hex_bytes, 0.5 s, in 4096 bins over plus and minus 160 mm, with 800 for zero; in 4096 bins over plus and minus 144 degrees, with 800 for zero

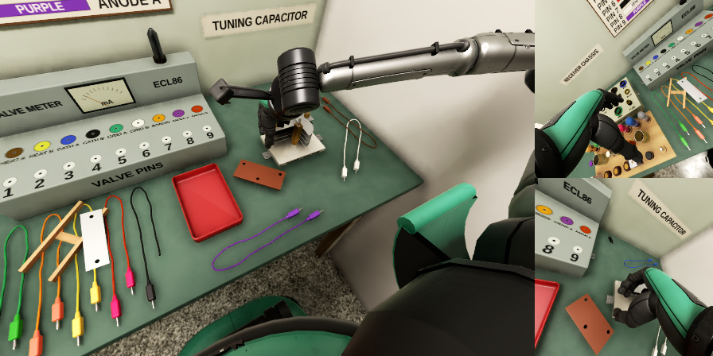R 25 355 368, -1 100 0, -10 0 99, 28, tips 15 24 124, 24 67 126, 7 68 125, -10 40 66, -22 39 60. L -454 189 -25, 0 100 0, 46 0 -89, 96, tips 15 12 123, 21 -106 124, 4 -106 125, -13 -107 122, -28 -104 102. Base. Head -28 47. Camera 1260, 6 81 58, 100 -7 0

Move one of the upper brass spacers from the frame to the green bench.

68DAB1740805804614DBD8028367FA7FA7D37FB8007DF7FA800800800800800800800800800800800800000800800800800800800800800800800800800800800800800800800800800
